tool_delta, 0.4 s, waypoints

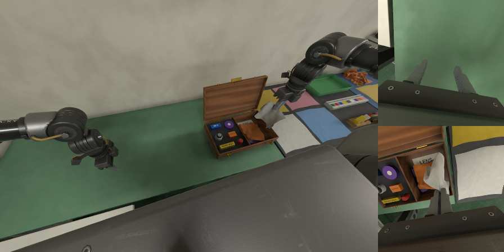R 458 486 450, -1 100 0, 96 1 29, 3. L -345 588 197, 0 100 0, -28 0 96, 62. Base. Camera 709, 0 83 56, 100 0 0

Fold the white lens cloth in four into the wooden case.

R502595522499500500500 L500500500 B500500500
